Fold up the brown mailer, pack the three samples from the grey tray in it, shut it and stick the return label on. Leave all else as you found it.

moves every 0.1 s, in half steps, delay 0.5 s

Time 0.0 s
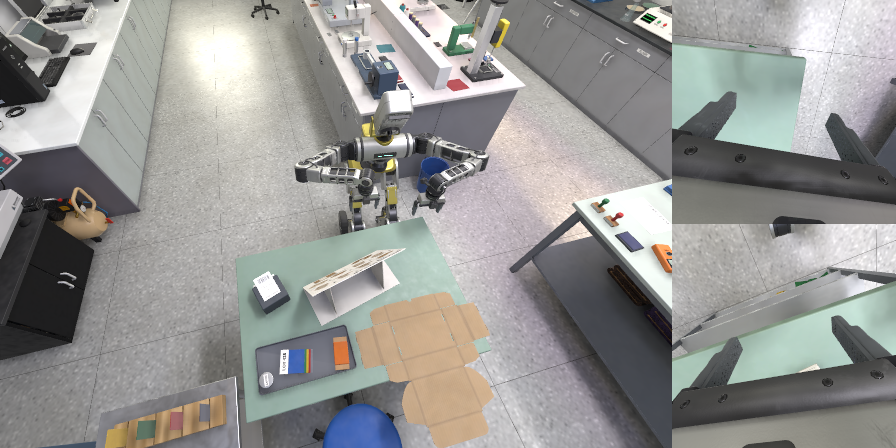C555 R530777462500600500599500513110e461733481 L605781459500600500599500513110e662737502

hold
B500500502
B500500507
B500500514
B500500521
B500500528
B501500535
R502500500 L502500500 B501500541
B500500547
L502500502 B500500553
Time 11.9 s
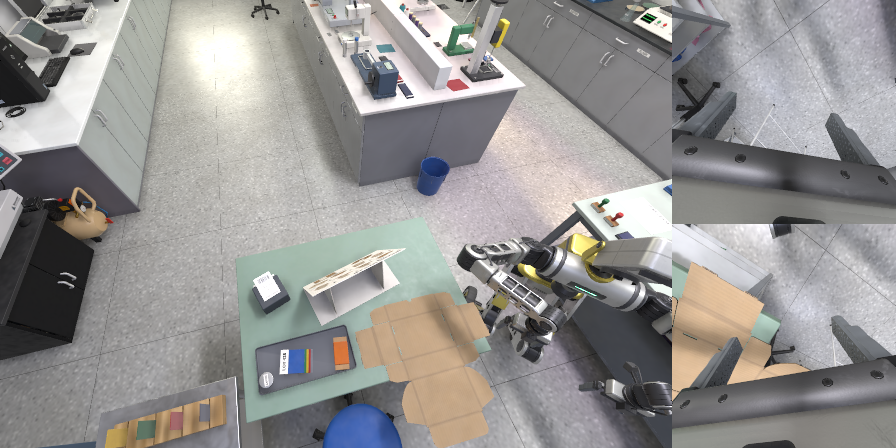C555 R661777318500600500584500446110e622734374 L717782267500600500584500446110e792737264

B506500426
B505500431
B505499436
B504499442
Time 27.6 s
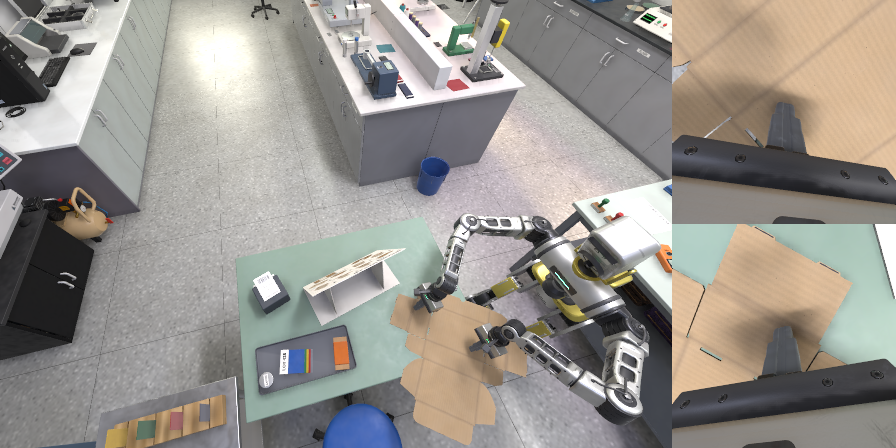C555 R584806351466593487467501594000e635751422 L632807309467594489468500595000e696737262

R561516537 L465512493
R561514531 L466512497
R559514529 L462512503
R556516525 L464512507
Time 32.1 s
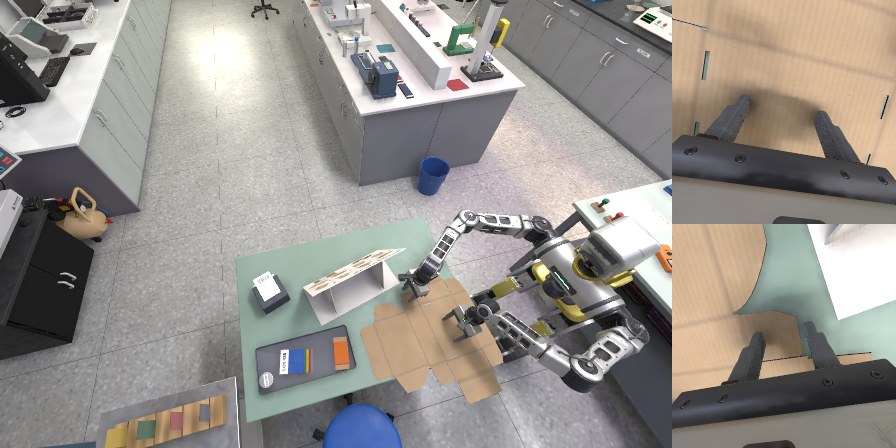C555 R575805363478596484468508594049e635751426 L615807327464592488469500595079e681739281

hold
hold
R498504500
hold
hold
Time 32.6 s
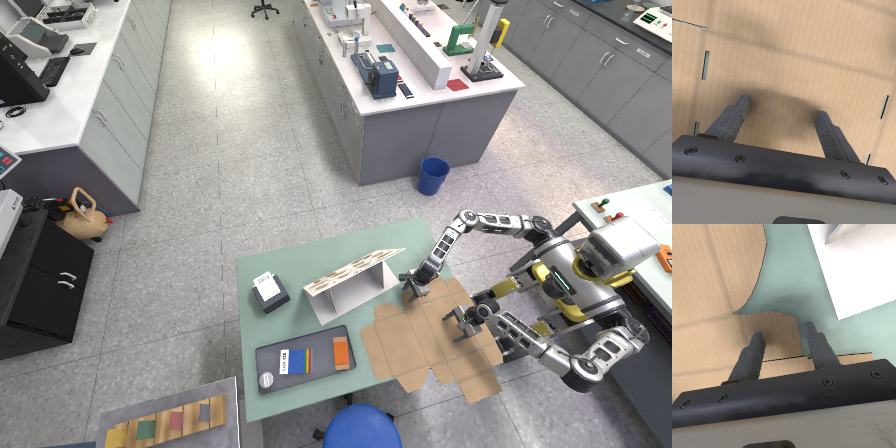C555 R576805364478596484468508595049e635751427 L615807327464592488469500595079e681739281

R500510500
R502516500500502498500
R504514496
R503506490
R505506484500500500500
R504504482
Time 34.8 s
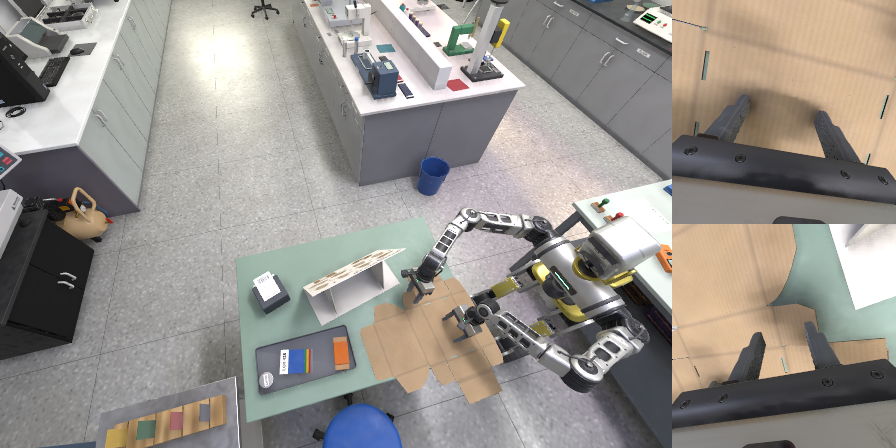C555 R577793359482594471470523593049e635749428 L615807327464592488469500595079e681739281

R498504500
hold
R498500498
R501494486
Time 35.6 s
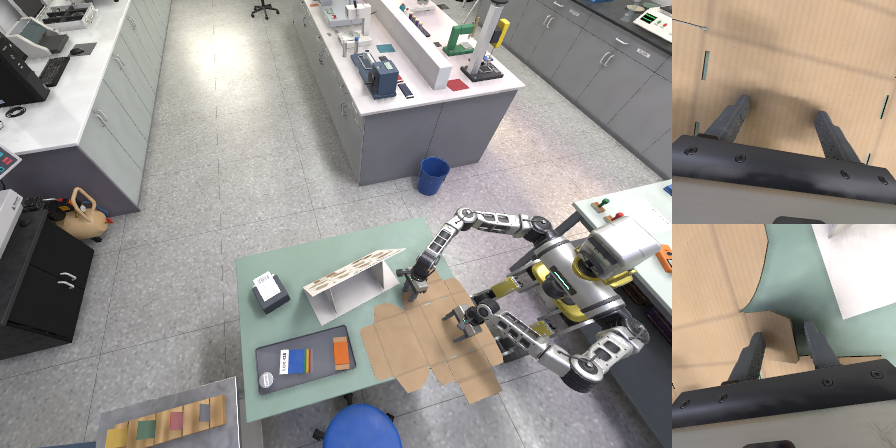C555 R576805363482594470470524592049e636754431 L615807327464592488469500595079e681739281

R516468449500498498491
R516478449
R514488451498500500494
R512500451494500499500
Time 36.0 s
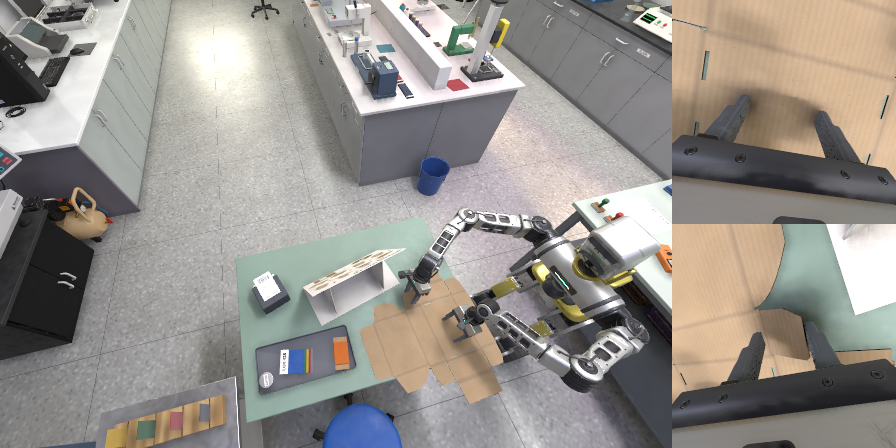C555 R577799359482594471470523593046e635752429 L615807327464592488469500595079e681739281

R512512453490500497500
R512526455488500495500
R511534461486500495500
R507538469486500495500
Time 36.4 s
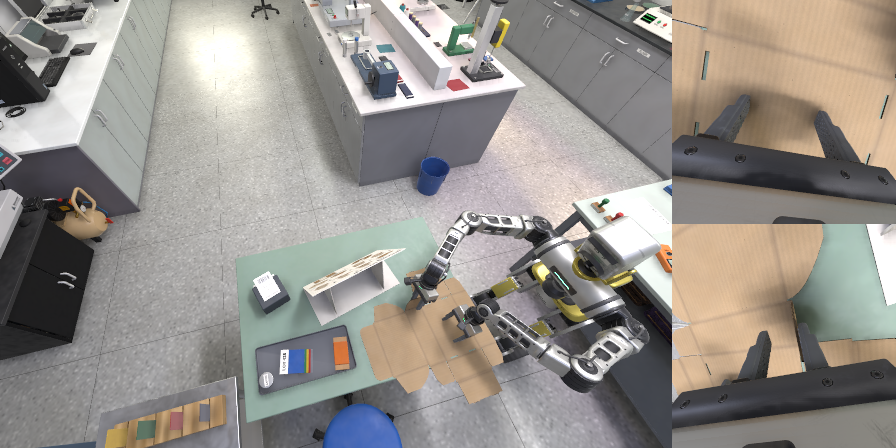C555 R581793348483594470470524592028e635748422 L615807327464592488469500595079e681739281

R504538480488500495500
R503534486490500497500
R501528492494500497500
R500516496
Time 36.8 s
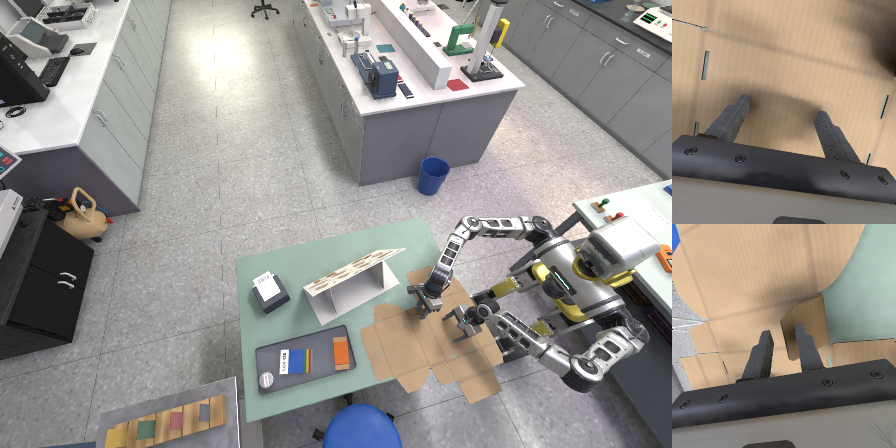C555 R584795339485592463470531590028e635749417 L615807327464592488469500595079e681739281

R500506500
R496488504504500502500
R495470514510500503500
R489456531516500505500
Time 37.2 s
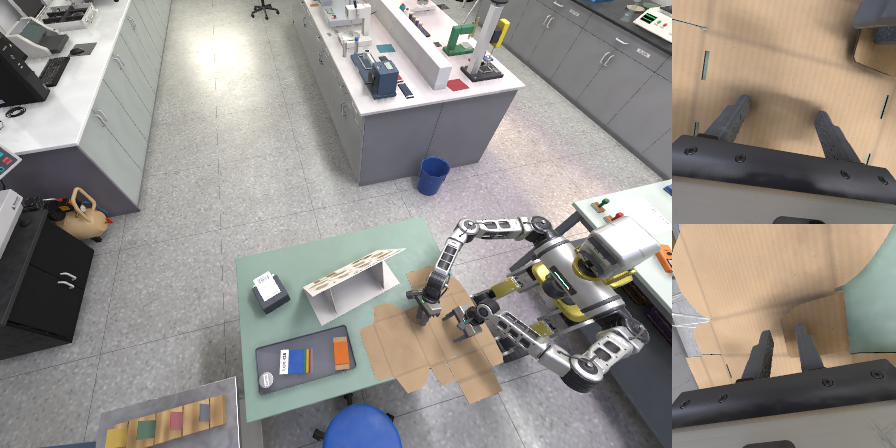C555 R585802334487588455471540587028e635755417 L615807327464592488469500595079e681739281

R484454546518500504506
R479456558518500504500
R481460566518500504509
R504470576516500505500
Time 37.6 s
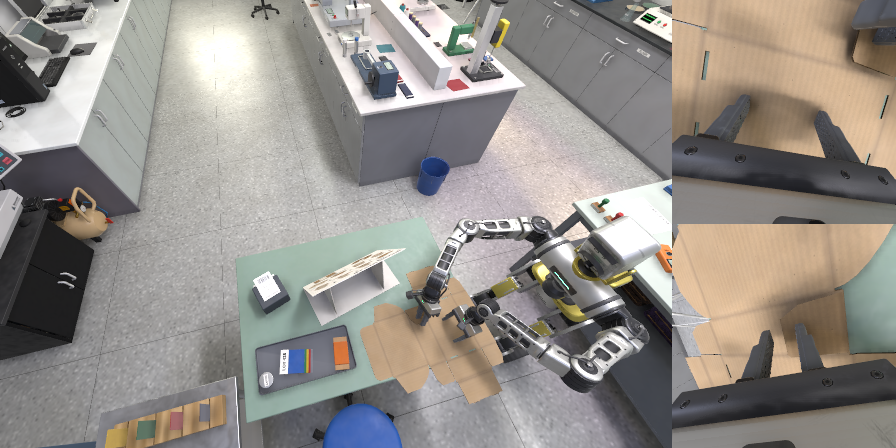C555 R585801335487589457471538588028e635755417 L615807327464592488469500595079e681739281

R535484583516500505500
R565504577512500503500
R586522563508500501505
R597530556506500501500
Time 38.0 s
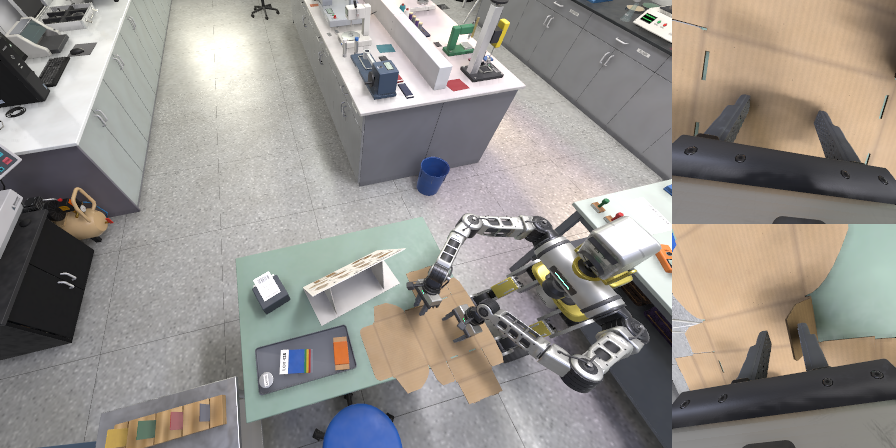C555 R582791345483593469470525592041e635748418 L615807327464592488469500595079e681739281

R599532556506500499500e529500580
R599530554506500499500
R597532554504500500504
R588536549504500500500
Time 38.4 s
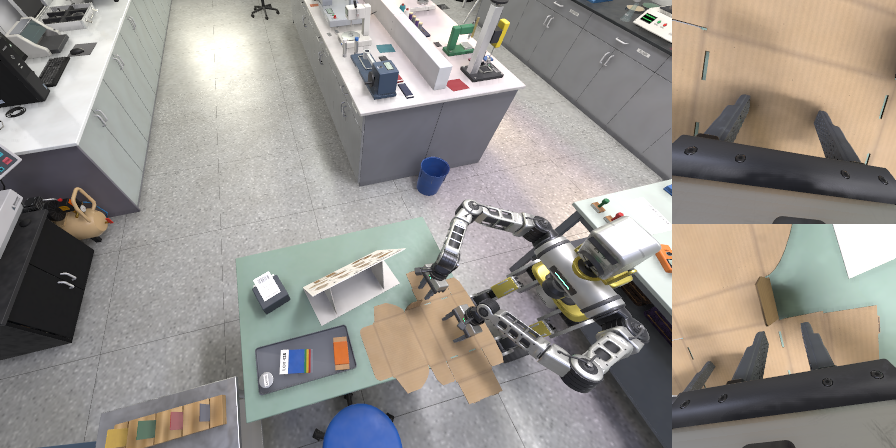C555 R591788362479595478469515594046e637744434 L615807327464592488469500595079e681739281

R578540540504500498500
R552546522
R525548506502500498500
R510538495
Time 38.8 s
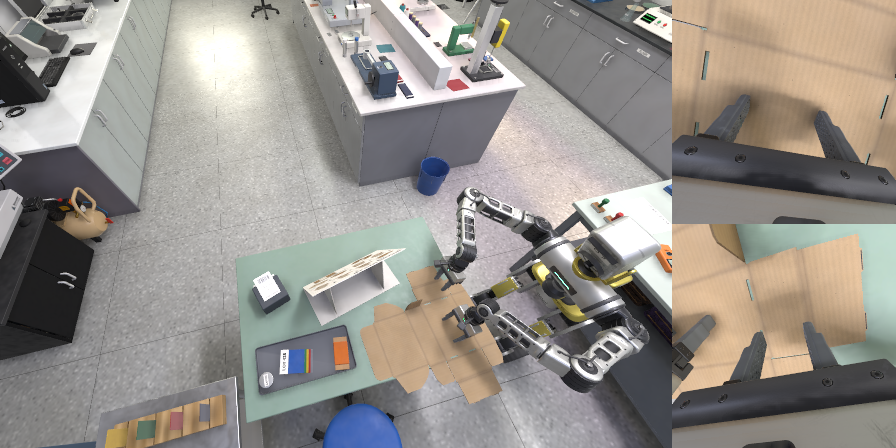C555 R612794374477596482469511594050e643744451 L615807327464592488469500595079e681739281

R503524492
R501514492
R501508490
R503506484
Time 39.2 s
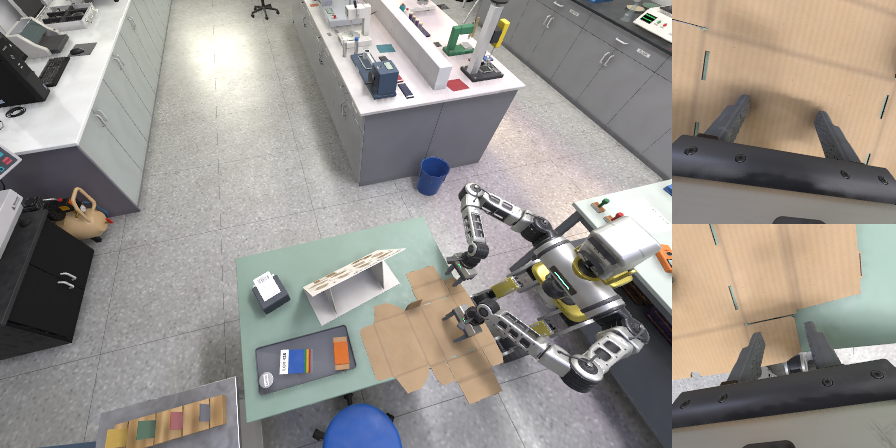C555 R626803381477596484469509595050e648748461 L615807327464592488469500595079e681739281

R504504480
R503498484
R501490490494498499500
R501476488492498497500e504486506
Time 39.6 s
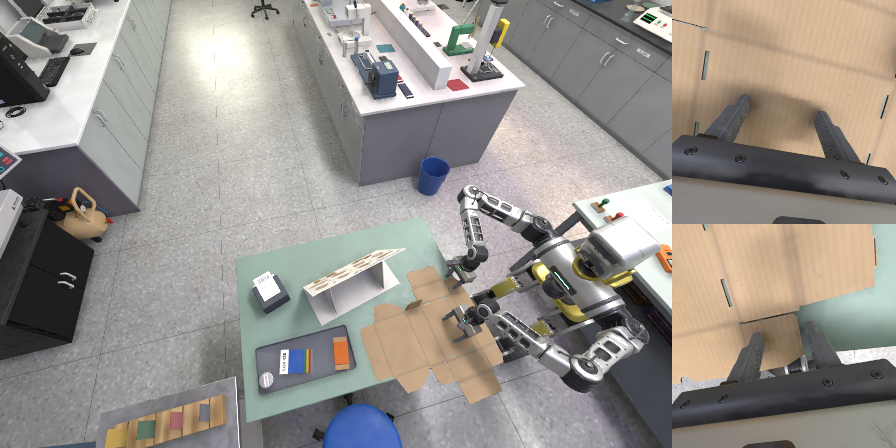C555 R627807380477596485470508595051e647750460 L615807327464592488469500595079e681739281

R503466486490500497500
R504460480488500497500
R506456475488498497500
R507456467488498497500
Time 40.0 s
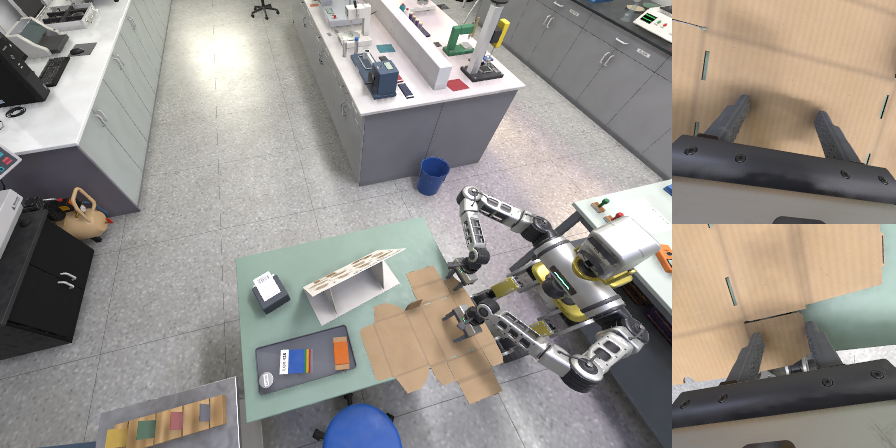C555 R628806378478596485470507595052e645749458 L615807327464592488469500595079e681739281

R507462467486498495500
R498480496486500495500
R488502529486500495500
R483528542
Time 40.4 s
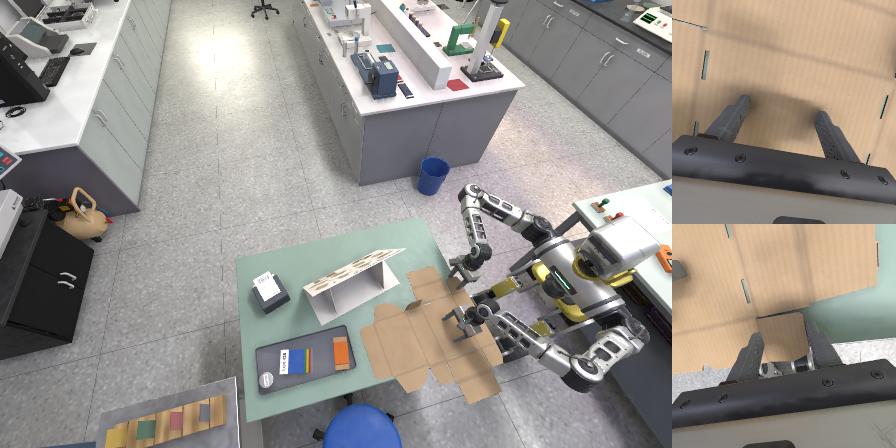C555 R628799376479596480470513595052e646747459 L615807327464592488469500595079e681739281

R487548533
R493556517
R498552502
R500532496
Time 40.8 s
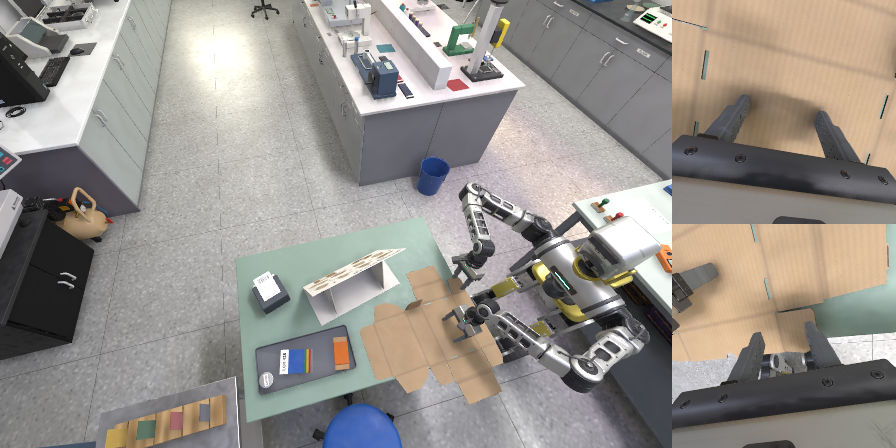C555 R629792374482594473470521593050e647745459 L615807327463592488469500595079e681739281

R498512498
R498502500
hold
R500500498
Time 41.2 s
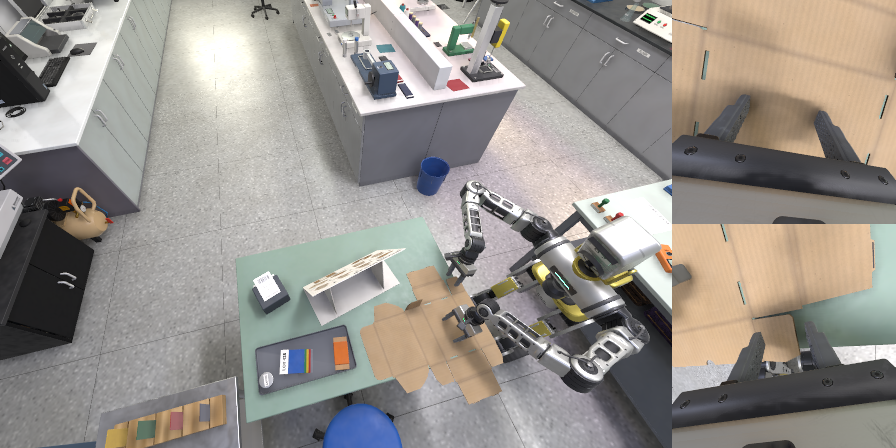C555 R627802380483594470470524592050e652751467 L615807327464592488469500595079e681739281

R501494488
R504484476e486482481
R507470469e482478471
R509458465500500500492
R512458455
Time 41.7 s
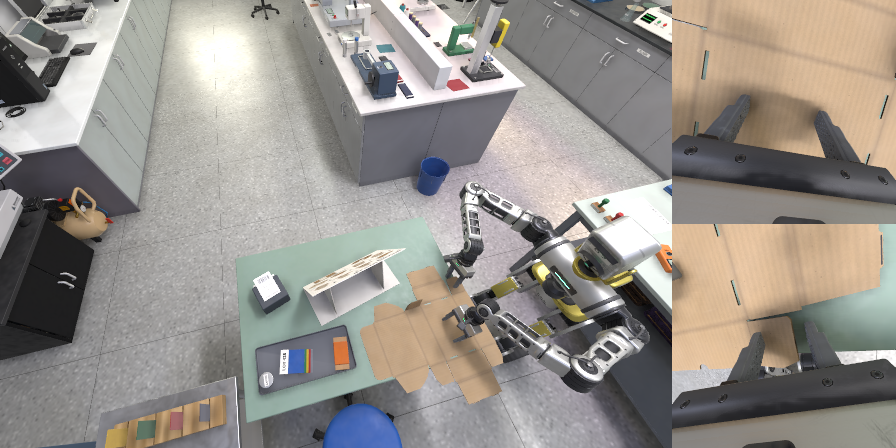C555 R627805380483594470470524592050e652752467 L615807327463592488469500595079e681739281

R514464449498500500487
R514476449
R514488451498500498494
R514500451494500497500
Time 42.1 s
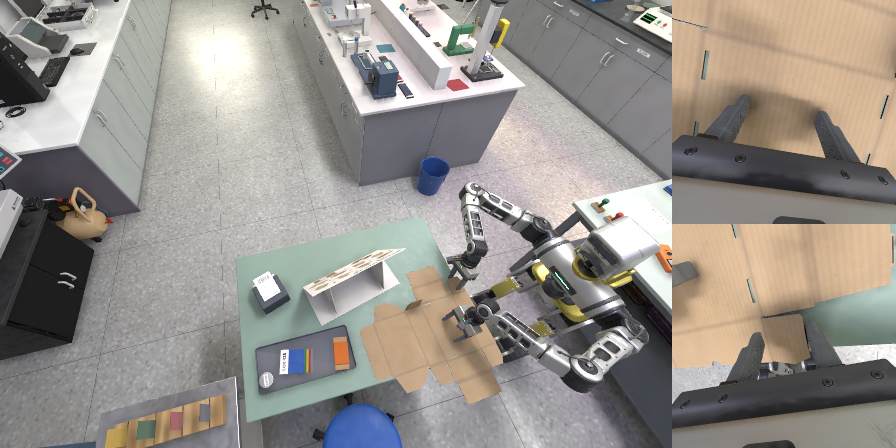C555 R629799375482594470470524592051e649749463 L615807327464592488469500595079e681739281

R512512453490500497500
R510524457486500495500
R511532461486500495500e493514487
R507536469486500495500e495518492
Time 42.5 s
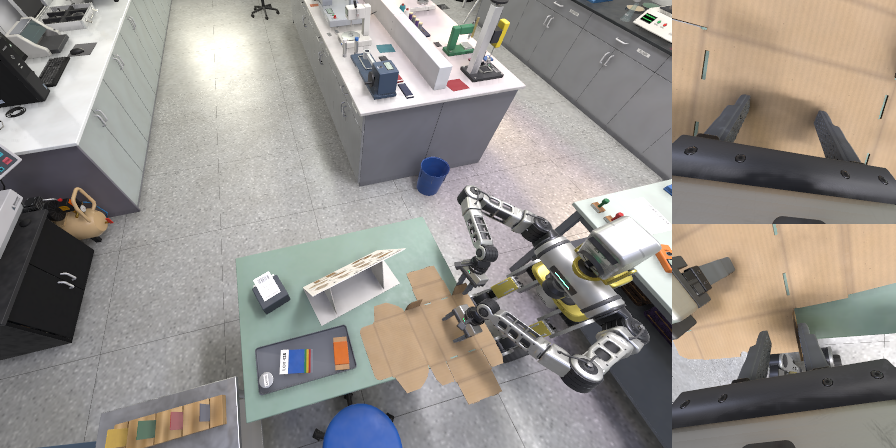C555 R632793365482594470470524592028e644745454 L615807327463592488469500595079e681739281

R506536477488498495500
R503532486490500497500
R501528492494500499500
R500518496
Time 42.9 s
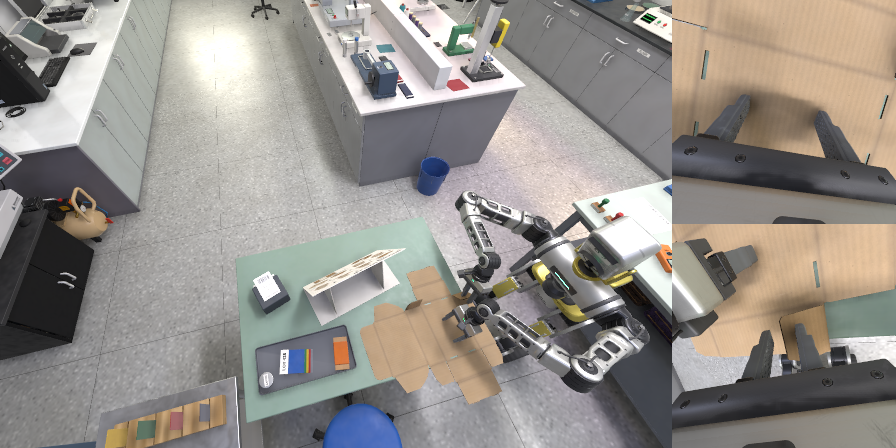C555 R635796355485592463471532590028e641747448 L615807327463592488469500595079e681739281

R500506500
R497488506506500499500
R493468517510500501500
R489454531514500505500
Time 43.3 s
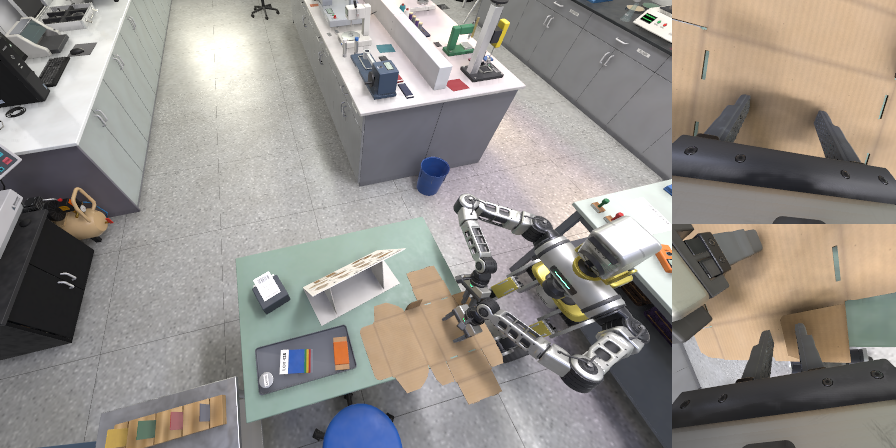C555 R636802351487588455472540587028e640751447 L615807327463592488469500595079e681739281

R484454546519500506507
R481456556519500506500
R475462556518500504515 L502518500
R462474525519500508500 L506492498
